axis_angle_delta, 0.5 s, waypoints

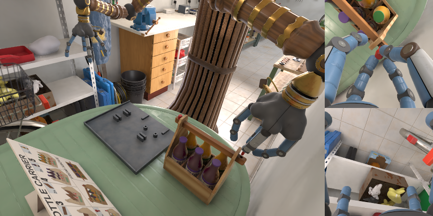R 695 -331 942, 8 5 -100, 98 -21 7, 195, tips 0 -110 179, 109 0 179, 0 109 179, -109 0 179. L 584 668 1008, 2 -18 -98, -99 -16 1, 10, tips 0 15 179, 42 0 187, 0 -15 179, -26 -1 178. Base. Camera 1031 762 1384, -54 -59 -60, -78 62 10

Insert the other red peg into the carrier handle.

right position: 0.0 0.0 0.0; rotation: 0.46 -0.89 0.00 0.1; middle: 0.0 0.0 0.0
left position: -0.1 -0.1 -2.2; rotation: 0.93 0.36 0.00 2.2; gripper: 0.0; thumb: 0.0 -0.9 -0.4; index: 0.0 0.0 0.0; middle: 0.0 1.4 -0.8; ring: 0.0 0.0 0.0
base: 0.0 0.0 0.0
